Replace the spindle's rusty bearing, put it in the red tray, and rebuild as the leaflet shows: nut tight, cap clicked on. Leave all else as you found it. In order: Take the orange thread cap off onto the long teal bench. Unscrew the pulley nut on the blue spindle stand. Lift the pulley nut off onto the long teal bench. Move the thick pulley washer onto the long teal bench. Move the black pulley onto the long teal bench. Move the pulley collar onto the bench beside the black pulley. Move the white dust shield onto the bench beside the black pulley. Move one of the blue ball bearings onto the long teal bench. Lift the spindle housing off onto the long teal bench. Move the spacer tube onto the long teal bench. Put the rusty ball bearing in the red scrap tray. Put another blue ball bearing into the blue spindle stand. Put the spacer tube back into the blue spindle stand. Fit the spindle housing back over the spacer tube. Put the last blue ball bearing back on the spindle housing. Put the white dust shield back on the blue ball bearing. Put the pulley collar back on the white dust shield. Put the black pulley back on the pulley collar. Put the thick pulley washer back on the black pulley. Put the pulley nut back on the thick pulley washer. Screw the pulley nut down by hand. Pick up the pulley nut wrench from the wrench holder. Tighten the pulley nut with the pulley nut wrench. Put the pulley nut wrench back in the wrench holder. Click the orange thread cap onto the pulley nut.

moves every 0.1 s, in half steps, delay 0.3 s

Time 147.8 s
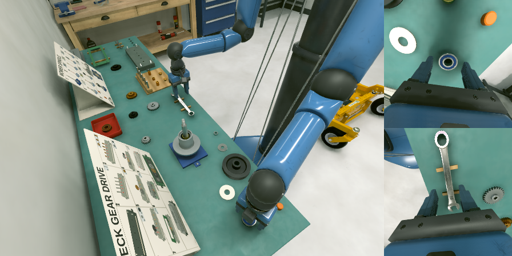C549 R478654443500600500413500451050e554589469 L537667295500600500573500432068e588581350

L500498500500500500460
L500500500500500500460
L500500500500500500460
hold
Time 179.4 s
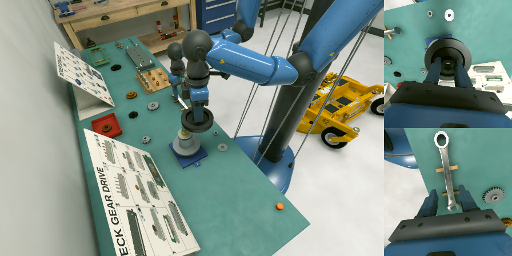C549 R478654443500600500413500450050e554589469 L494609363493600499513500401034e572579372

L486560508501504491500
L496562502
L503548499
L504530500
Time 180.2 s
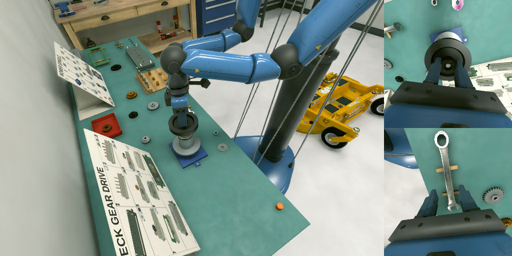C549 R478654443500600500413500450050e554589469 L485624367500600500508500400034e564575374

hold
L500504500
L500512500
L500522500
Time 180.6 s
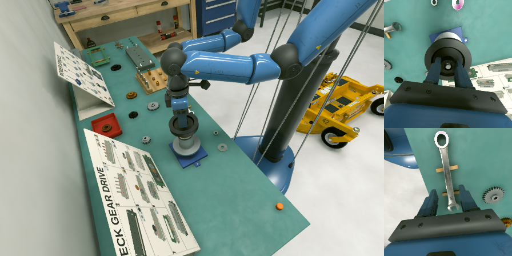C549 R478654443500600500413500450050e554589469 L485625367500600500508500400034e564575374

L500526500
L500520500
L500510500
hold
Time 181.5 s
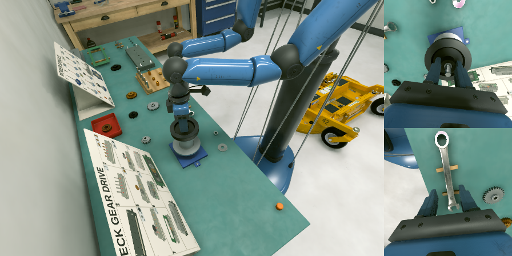C549 R478654443500600500413500450050e554589469 L485631367500600500508500400034e565575374

hold
L500500500
hold
hold
L500492500
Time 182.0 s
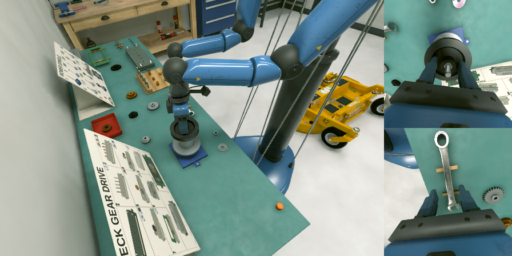C549 R478654443500600500413500451050e554589469 L485631367500600500508500400050e565575374

L502484501
L515470502
L536462503
L568470504500498500500
L596486504500498500512
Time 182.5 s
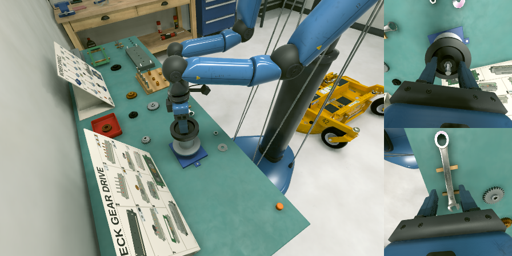C549 R478654443500600500413500451050e554589469 L486629367500600500508500400050e566576374

L606516503
L603544504
L588572502501498498500
L569590502
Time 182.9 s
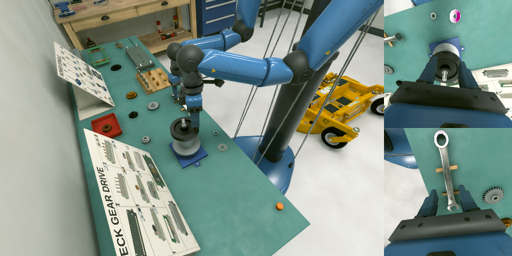C549 R478654443500600500413500450050e554589469 L502624368499600500509500400052e583584375

L548602501
L532606501
L520596502
L511578502500498500500
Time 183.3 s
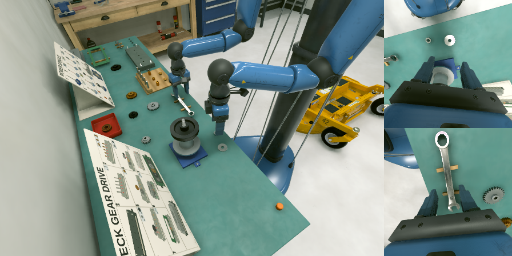C549 R478654443500600500413500451050e554589469 L520641368499600500510500400062e600588376

L504550500
L500526500
L500510500
hold
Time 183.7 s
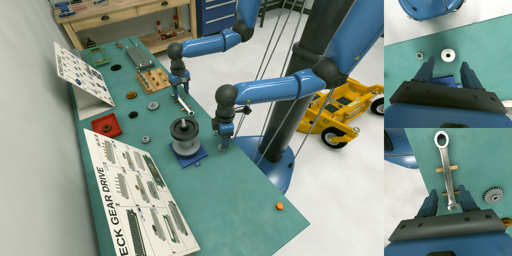C549 R478654443500600500413500451050e554589469 L523660368500600500511500401062e602588376

hold
L500506500
L500514500
L500524500
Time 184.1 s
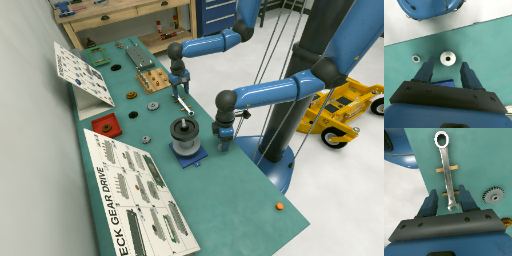C549 R478654443500600500413500450050e554589469 L523663368500600500511500401062e602588376

L502532501
L502528501
L500516500
hold
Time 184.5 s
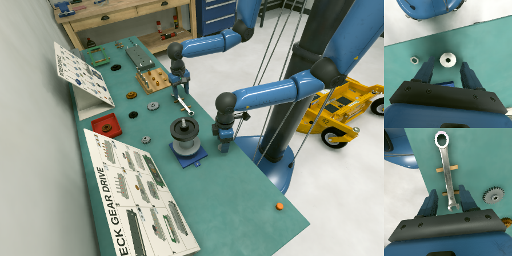C549 R478654443500600500413500450050e554589469 L523667368500600500511500401062e600588376

L500500500
L500500500500500500460
L500500500500500500460
L500498500500500500460
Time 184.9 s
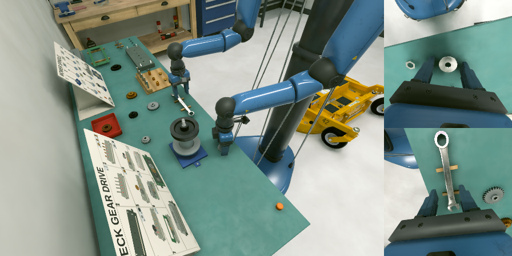C549 R478654443500600500413500450050e554589469 L523670368500600500511500401062e600588376

L500498500500500500460
L500500500500500500460
L500500500500500500490
L500500500500500500490
L500500500500500500490
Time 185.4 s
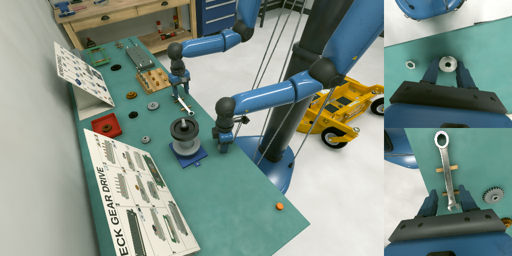C549 R478654443500600500413500451050e554589469 L523670368500600500511500401041e600588376

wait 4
L502492501
L500480500
L498452499
L496424500
L488404500500502500500
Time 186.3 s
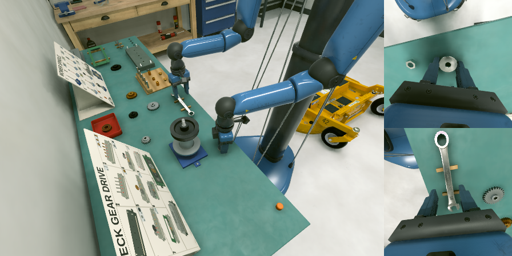C549 R478654443500600500413500450050e554589469 L524669368500600500511500401041e600588376

L477392500
L465388500
L454390498
L438398498499502497500
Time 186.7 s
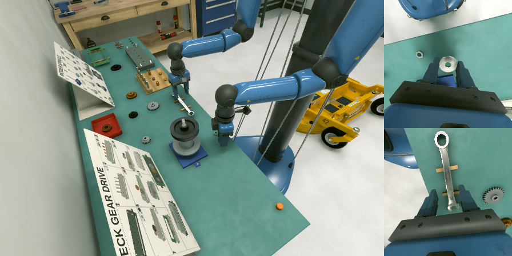C549 R478654443500600500413500451050e554589469 L521651368499600500510500400041e601588376

L425406497
L413420497
L404438496
L409464496
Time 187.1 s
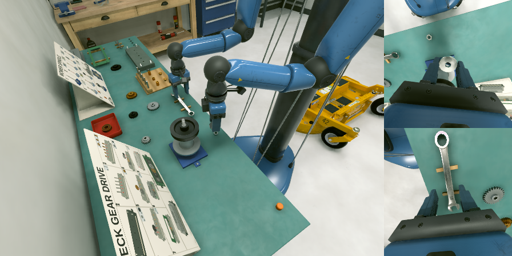C549 R478654443500600500413500451050e554589469 L510628368500600500509500400041e585585375

L423488496
L452510499501502503500
L479524499
L496524500
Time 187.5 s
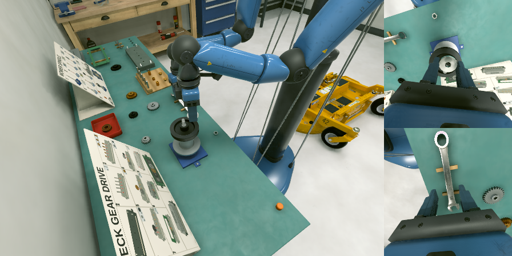C549 R478654443500600500413500450050e554589469 L490617367501600500509500400041e565576374

L502518501
L502512501
L500506500
L500502500
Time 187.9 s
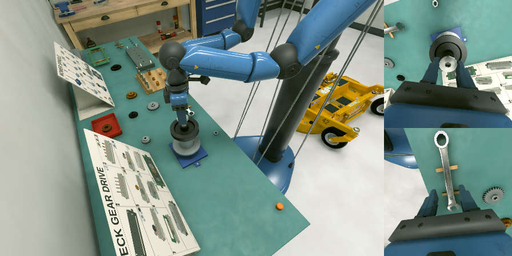C549 R478654443500600500413500450050e554589469 L485621367500600500508500400041e564575373

hold
hold
hold
L500504500
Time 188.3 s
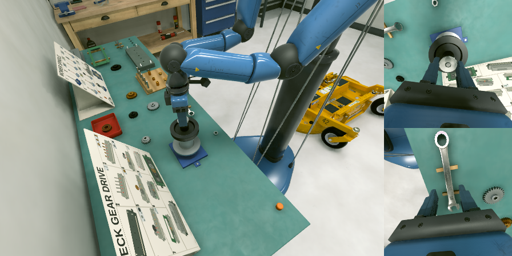C549 R478654443500600500413500451050e554589469 L485622367500600500508500400041e564575373

L500512500
L500520500
L502524501
L500518500
L500508500
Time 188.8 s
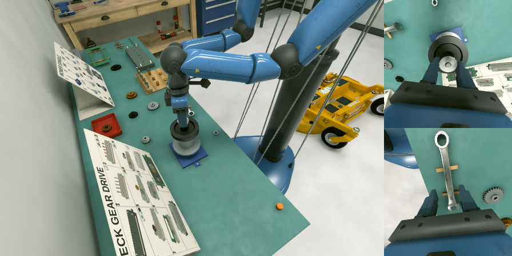C549 R478654443500600500413500450050e554589469 L485624367500600500508500400041e564575373

L500502500
hold
hold
L500502500500500500516
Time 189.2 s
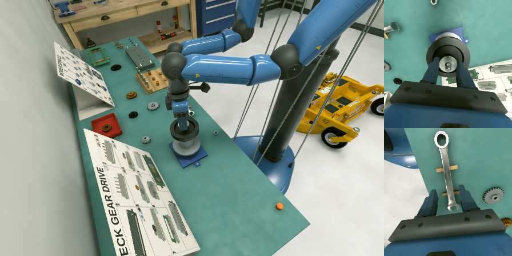C549 R478654443500600500413500450050e554589469 L485628367500600500508500400041e565575374

hold
hold
hold
L500498500
hold
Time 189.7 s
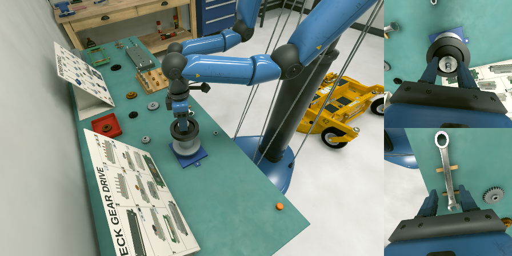C549 R478654443500600500413500450050e554589469 L485628367500600500508500400057e565575374

hold
hold
L500492500
L502484501500498500500
L509474505500494500500
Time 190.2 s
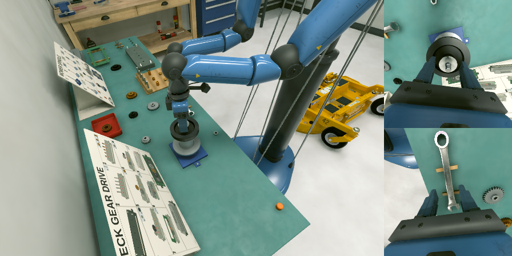C549 R478654443500600500413500450050e554589469 L485628367500600500508500400057e565575374

L521470512500490500500
L540486527500476500500
L559512538500462500482
L571540545500450500500
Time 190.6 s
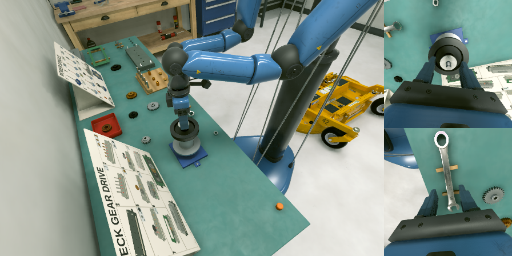C549 R478654443500600500413500450050e554589469 L487623368500600500512500401057e566576374

L575560550501444498500
L572574548501440498500
L566582542500438500500
L557590537500438500500
